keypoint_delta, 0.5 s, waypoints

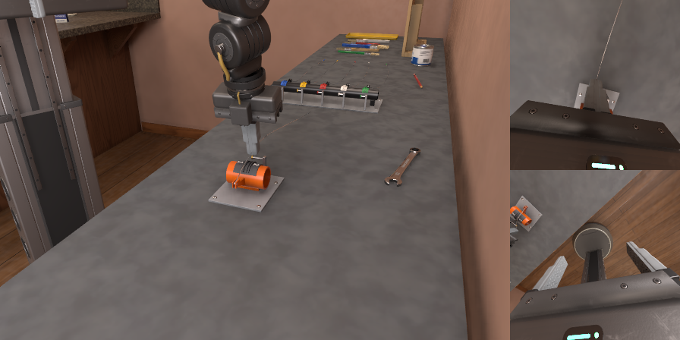R -318 42 499, 0 100 0, -75 0 -66, 110. L -9 304 691, 8 97 22, 94 0 -33, 0. Camera 354, -1 45 89, 100 2 0

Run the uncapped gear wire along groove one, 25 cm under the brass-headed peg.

R500500501 L511512522483507454483507454
